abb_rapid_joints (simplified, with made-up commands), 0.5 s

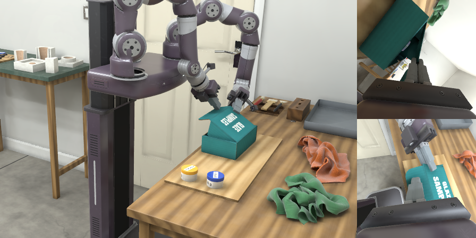R joints -41 -2 71 106 156 36 -23, 293 84 148, 31 59 -75, 95 -13 29, 0. L joints 31 52 42 92 -106 -75 -68, 357 127 122, 23 -94 -23, 51 -9 85, 5. Torso joints 773. Base. Camera 854 -1417 660, -41 85 -34, 89 45 4
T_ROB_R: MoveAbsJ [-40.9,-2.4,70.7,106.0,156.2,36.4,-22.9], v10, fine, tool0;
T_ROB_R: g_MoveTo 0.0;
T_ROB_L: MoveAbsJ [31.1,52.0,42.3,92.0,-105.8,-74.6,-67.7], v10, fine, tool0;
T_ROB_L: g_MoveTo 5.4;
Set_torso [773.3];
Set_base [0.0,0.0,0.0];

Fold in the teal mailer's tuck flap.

T_ROB_R: MoveAbsJ [-38.2,8.1,74.3,95.7,154.7,39.4,-24.6], v100, fine, tool0;
T_ROB_L: MoveAbsJ [32.0,53.9,43.7,90.2,-105.0,-76.1,-73.6], v20, fine, tool0;
T_ROB_L: g_MoveTo 3.2;
